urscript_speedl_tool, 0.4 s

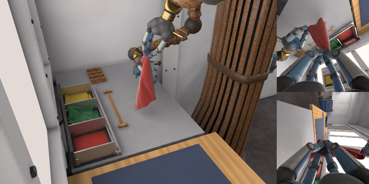R 62 643 1104, 35 17 -92, -62 -70 -37, 0, tips 0 -7 180, 13 -1 183, 0 10 184, -11 1 184. L 41 453 1035, -43 90 -2, 40 17 -90, 1, tips 0 11 180, 9 0 180, 0 -9 182, -12 -2 180. Base. Camera 794, -1 54 84, 100 2 0

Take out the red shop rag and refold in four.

speedl(in_tool([-0.021, 0.044, -0.096, 0.20, -0.31, -0.07]), a=5) # right
rq_move(255) # right
set_thumb([0.000, 0.000, 0.000]) # right
set_index([0.000, 0.000, 0.000]) # right
set_middle([0.000, 0.000, 0.000]) # right
set_ring([0.000, 0.000, 0.000]) # right
speedl(in_tool([-0.008, -0.007, 0.032, 0.03, 0.04, -0.27]), a=5) # left
rq_move(255) # left
set_thumb([0.000, 0.000, 0.000]) # left
set_index([0.000, 0.000, 0.000]) # left
set_middle([0.000, 0.000, 0.000]) # left
set_ring([0.000, 0.000, 0.000]) # left
set_base([0.000, 0.000, 0.000])
